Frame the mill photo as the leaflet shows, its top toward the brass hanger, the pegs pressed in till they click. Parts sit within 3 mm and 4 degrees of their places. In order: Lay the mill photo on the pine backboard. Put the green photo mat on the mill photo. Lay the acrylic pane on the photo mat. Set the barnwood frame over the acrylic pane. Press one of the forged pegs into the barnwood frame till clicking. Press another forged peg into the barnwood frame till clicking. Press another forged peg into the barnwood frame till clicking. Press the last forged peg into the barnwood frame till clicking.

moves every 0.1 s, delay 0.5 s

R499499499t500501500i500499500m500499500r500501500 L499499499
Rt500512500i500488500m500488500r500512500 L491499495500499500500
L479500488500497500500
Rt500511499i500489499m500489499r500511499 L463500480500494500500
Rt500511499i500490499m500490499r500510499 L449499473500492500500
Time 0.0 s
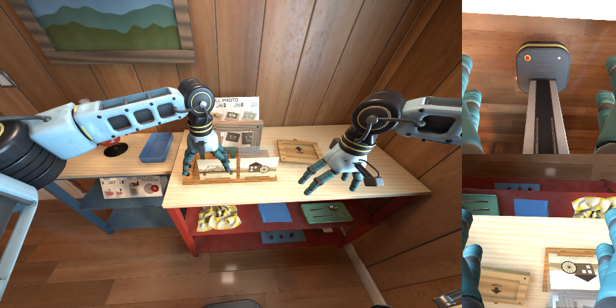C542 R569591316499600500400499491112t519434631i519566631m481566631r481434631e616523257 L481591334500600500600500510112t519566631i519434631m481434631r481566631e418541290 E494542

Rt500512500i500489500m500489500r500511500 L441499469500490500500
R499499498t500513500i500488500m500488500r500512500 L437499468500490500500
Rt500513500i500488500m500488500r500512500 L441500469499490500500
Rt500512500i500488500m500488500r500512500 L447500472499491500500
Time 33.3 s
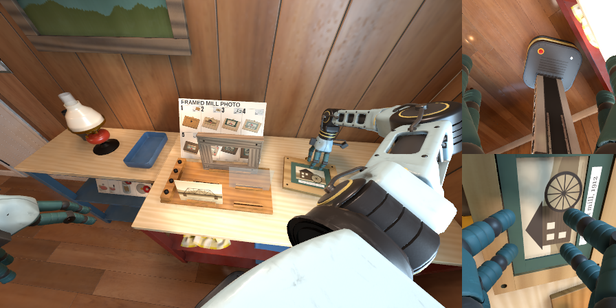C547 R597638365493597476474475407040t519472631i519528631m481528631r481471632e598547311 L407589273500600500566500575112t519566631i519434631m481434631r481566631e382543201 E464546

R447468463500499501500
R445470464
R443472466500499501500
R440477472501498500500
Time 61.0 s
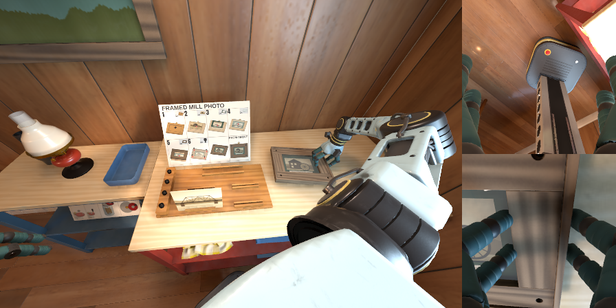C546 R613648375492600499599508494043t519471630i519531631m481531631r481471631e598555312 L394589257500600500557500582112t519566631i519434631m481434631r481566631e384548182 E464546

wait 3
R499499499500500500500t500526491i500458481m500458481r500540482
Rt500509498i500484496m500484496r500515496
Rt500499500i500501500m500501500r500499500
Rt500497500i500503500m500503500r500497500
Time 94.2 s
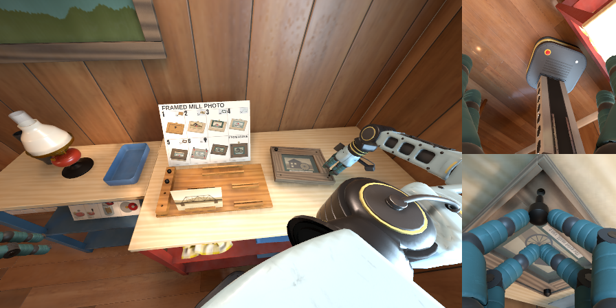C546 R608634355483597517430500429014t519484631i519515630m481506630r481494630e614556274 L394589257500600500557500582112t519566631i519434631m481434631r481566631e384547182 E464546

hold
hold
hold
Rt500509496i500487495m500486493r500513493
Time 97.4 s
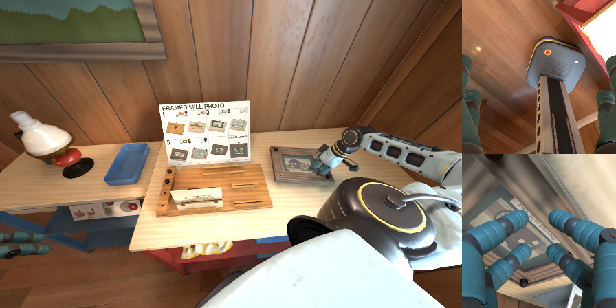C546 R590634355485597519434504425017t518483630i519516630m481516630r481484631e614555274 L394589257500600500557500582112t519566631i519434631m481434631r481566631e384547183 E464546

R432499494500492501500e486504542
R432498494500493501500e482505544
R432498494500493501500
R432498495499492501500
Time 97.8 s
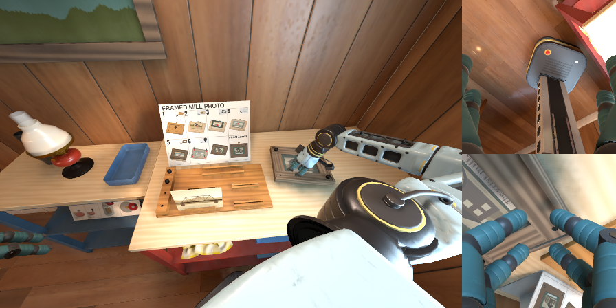C546 R567633353483597517441504419019t518482631i519517631m481517631r481482631e613555282 L394589257500600500557500582112t519566631i519434631m481434631r481566631e384547183 E464546

R432498495499492501500
R432498495500492501500
R433498495500493501500
R433498495500492501500
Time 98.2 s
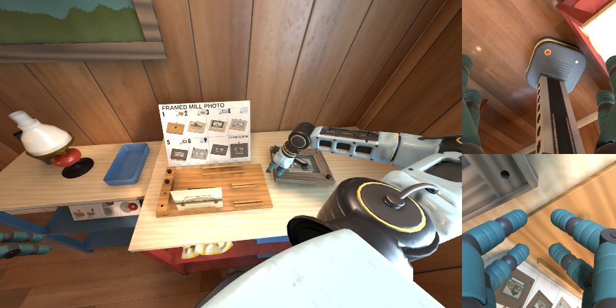C546 R543633351481597515449503414019t518482631i519518631m481517631r481482631e609556296 L394589257500600500557500582112t519566631i519434631m481434631r481566631e384547182 E464546

R433498495500492501500
R432498494499492501500e445502536
R432498494499493501500e440500532
R432498495500493501500
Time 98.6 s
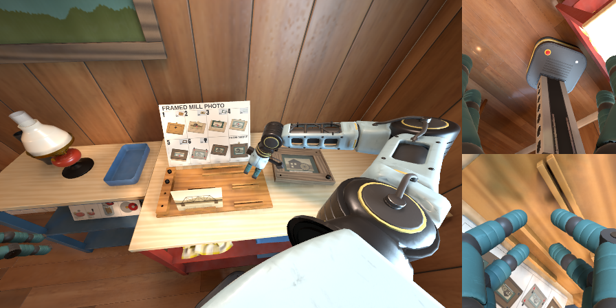C546 R520632350480597512457502410019t518482631i519518631m481517631r481482631e598557313 L394589257500600500557500582112t519566631i519434631m481434631r481566631e384547182 E464546

R433498496500493501500
R433498496500492501500
R433497496500492501500
R433497495500492501500
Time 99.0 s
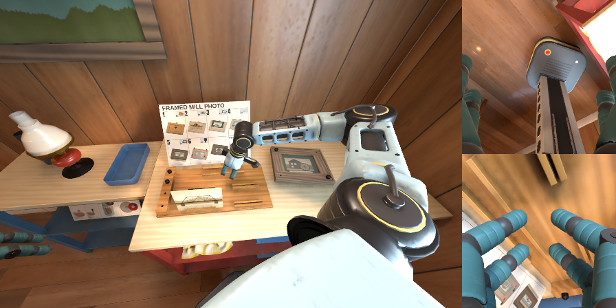C546 R496632349479597509466502406019t518482631i519518631m481517631r481482631e580558328 L394589257500600500557500582112t519566631i519434631m481434631r481566631e384547182 E464546

R433498495500493502500e437505499
R433498496500493502500e434504494
R434498497500493501500
R439499497500493501500
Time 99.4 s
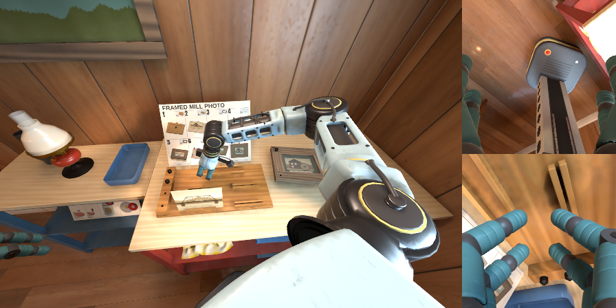C546 R473632347478597507474501403019t518482631i519518631m481517631r481482631e559558336 L395589257500600500557500582112t519566631i519434631m481434631r481566631e385547182 E464546

R447500497501494501500
R461505498501496501500
R475508499501497501500
R489508500
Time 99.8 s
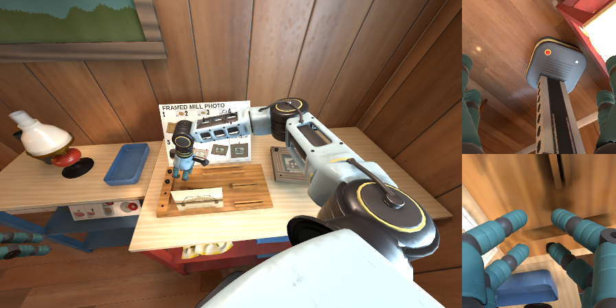C546 R449631345477597504483500401019t518482631i519518631m481517631r481482631e537560336 L395589257500600500557500582112t519566631i519434631m481434631r481566631e385547182 E464546

R497504502
hold
R502500501
hold
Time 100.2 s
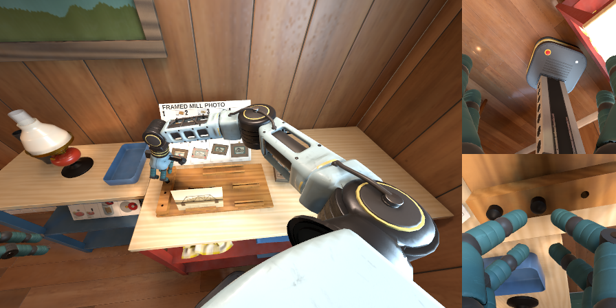C546 R430631344477597502490500400019t518482631i519518631m481517631r481482631e517562330 L395588257500600500557500582112t519566631i519434631m481434631r481566631e385547182 E464546

hold
hold
hold
R503499501
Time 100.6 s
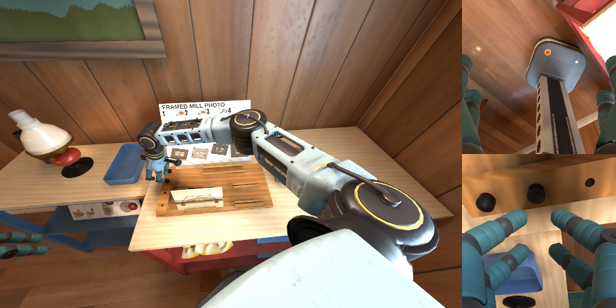C546 R426633344476597502492500400019t518482631i519518631m481517631r481482631e513564328 L395588257500600500557500582112t519566631i519434631m481434631r481566631e385546182 E464546

hold
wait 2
R503506500500500501500t500499500m500499500r500499500
R504513500t500504499i500493498m500492497r500506498
R504517500t500502500i500498500m500499500r500501500
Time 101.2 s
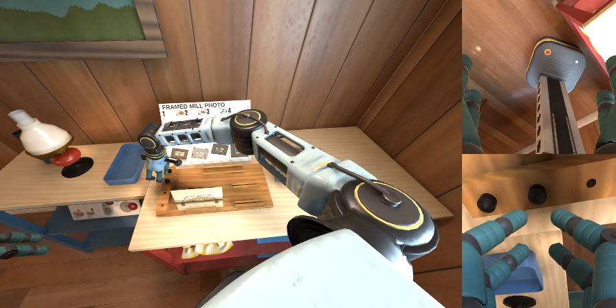C546 R427633344476597502492500400019t518482631i519518631m481517631r481482631e514564328 L395589257500600500557500582112t519566631i519434631m481434631r481566631e385547182 E464546

R503516500t500506498i500491497m500491497r500509497
R502514499t500498501i500502501m500502501r500498501
R502511499t500498501m500503501r500498501
R502507499
Ri500504502
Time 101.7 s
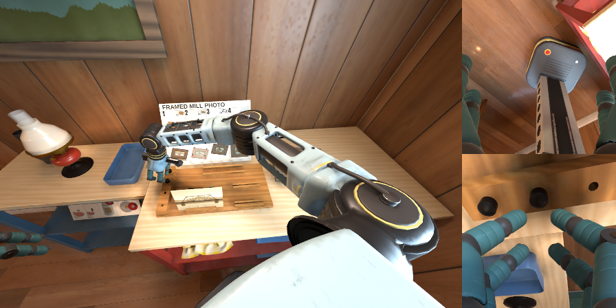C546 R427635345476597502492500400018t518483630i519517630m481516631r481483630e514565328 L395589257500600500557500582112t519566631i519434631m481434631r481566631e385547182 E464546

hold
hold
Rt500499500m500496500r500504500
hold
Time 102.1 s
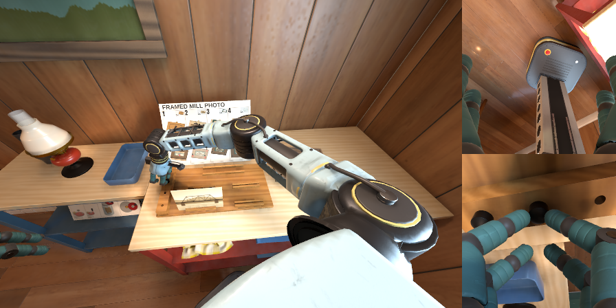C546 R427639345476597502492500400013t518484631i519514630m481513630r481485630e514567328 L395588257500600500557500582112t519566631i519434631m481434631r481566631e385547182 E464546

Rm500495500
Rm500495500r500504500
Rm500496500
Rm500495500r500504500
Rm500495500r500504500
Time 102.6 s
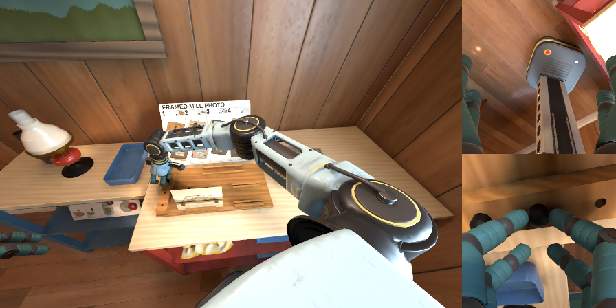C546 R427640345476597502492500400016t518483631i519516631m481515631r481485631e513568328 L395589257500600500557500582112t519566631i519434631m481434631r481566631e385547182 E464546

hold
Rr500504500
Rt500501500i500498500m500497499r500502499
Rt500506498i500491497m500490495r500509496
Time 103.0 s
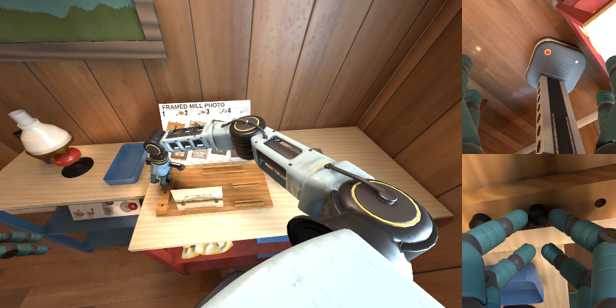C546 R427640345476597502492500400017t518483631i519516631m481509631r481489631e513568328 L395589257500600500557500582112t519566631i519434631m481434631r481566631e385547182 E464546

Rt500510496i500484493m500483490r500516491
R501499501t500511495i500481492m500481489r500518490
R501493501t500510496e500494500
R502483501e501488503
R503470500t500506498i500488496m500488494r500512494
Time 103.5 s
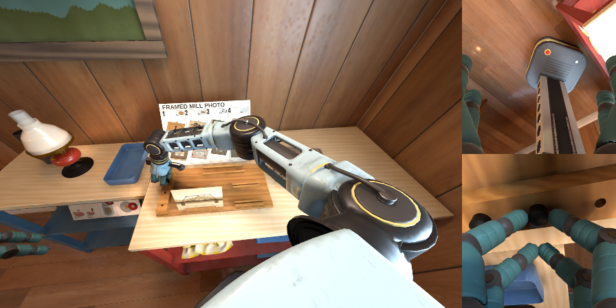C546 R427640345476597502492500400016t518483631i519516631m481506631r481492631e513568328 L395589257500600500557500582112t519566631i519434631m481434631r481566631e385547182 E464546

R512468500t500505499i500490497m500490495r500510496
R526474501t500506499i500488496m500488494r500512495
R543485503t500508497i500486494m500486492r500514493
R557493505t500510496i500485493m500484491r500516491
R566497506t500511495i500483492m500482490r500517490
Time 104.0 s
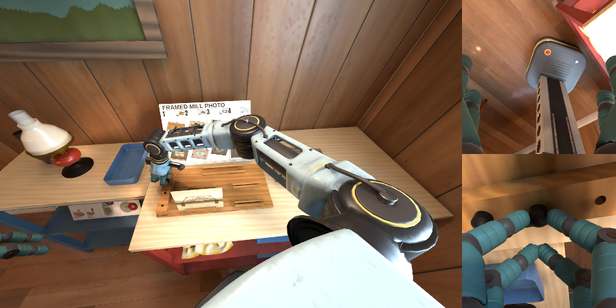C546 R428639345476597502492500400013t518485630i519514630m481504630r481494630e514567328 L395589257500600500558500582112t519566631i519434631m481434631r481566631e385547182 E464546

R570499505r500517491e566495510
R571500505t500511496e564492505
R571501505
R571501505
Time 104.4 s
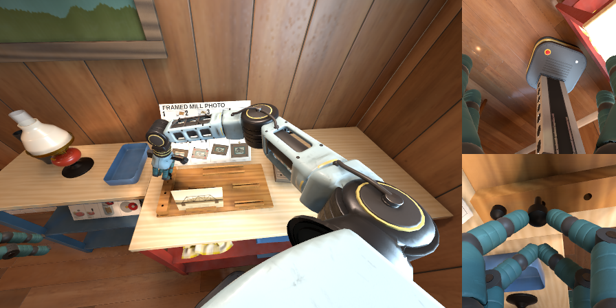C546 R435630345475597503491500400013t518484630i519514630m481504630r481493630e523561333 L395589257500600500557500582112t519566631i519434631m481434631r481566631e385547182 E464546

R571501505
R571501505
R571501505
R571501505
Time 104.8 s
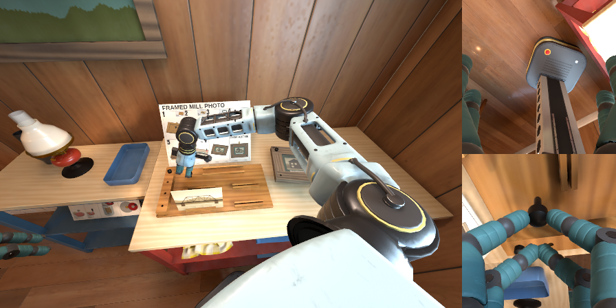C546 R457629347475597503491501400013t518485630i519514630m481504630r481494630e545559337 L395589257500600500557500582112t519566631i519434631m481434631r481566631e385547182 E464546

R571501505e554496469
R571501505
R570501505
R570501505
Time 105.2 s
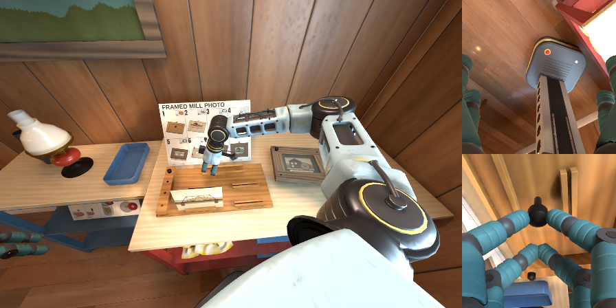C546 R481629349475597502491500400013t518485630i519514630m481504630r481494630e568557333 L395588257500600500557500582112t519566631i519434631m481434631r481566631e385547182 E464546

R570501505
R570500505
R570500505
R567501505e523499462 Le500499501
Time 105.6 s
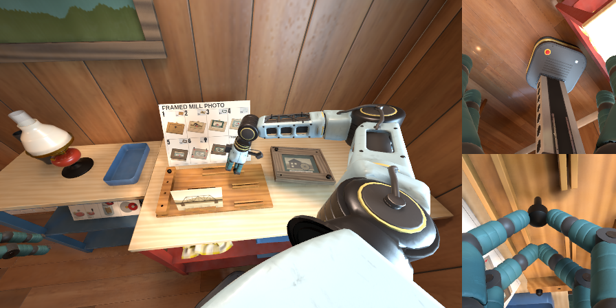C546 R505630352475597502492500400013t518485630i519514630m481504630r481494630e587557323 L394589257500600500557500582112t519566631i519434631m481434631r481566631e384547182 E464546

R562502504
R550504503
R535508501
R521509501t500507498i500489496m500488494r500511495
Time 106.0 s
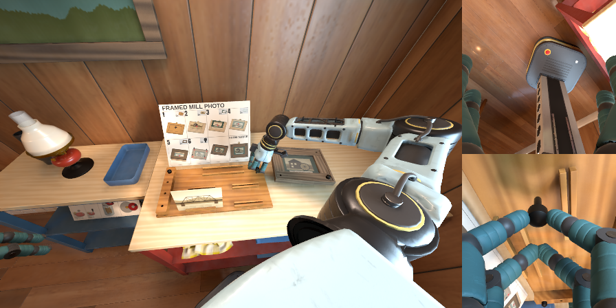C546 R528631354475597502492500400013t518485630i519514630m481504630r481494630e601556309 L394589257500600500557500582112t519566631i519434631m481434631r481566631e384547182 E464546

Rt500503499i500494497m500492496r500507497
Rm500492497
hold
Ri500493498
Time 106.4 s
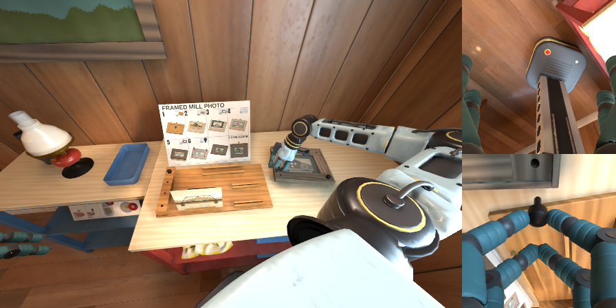C546 R550631356475597502492500400013t518485630i519514630m481504630r481494630e608555297 L394589257500600500557500582112t519566631i519434631m481434631r481566631e384546182 E464546

hold
R500500499
hold
R499502498501500500500
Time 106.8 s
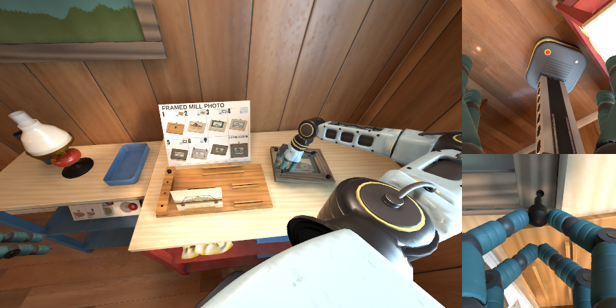C546 R555634356475597502492499400014t518484630i519514630m481505631r481493630e609555295 L394589257500600500557500582112t519566631i519434631m481434631r481566631e384546182 E464546

R498504497
R498507497502500500500
R499509497
R499509498
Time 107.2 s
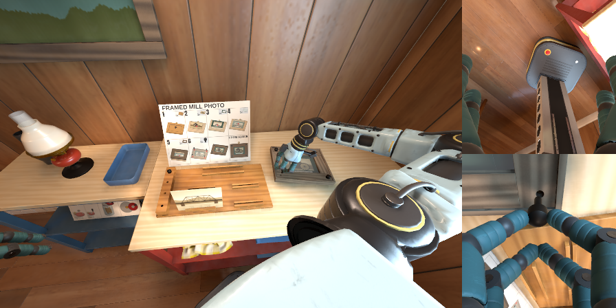C546 R555634356475597502492500400014t518484630i519514630m481505631r481493630e609555295 L394589257500600500557500582112t519566631i519434631m481434631r481566631e384546182 E464546

R500509499
R500507499
hold
hold
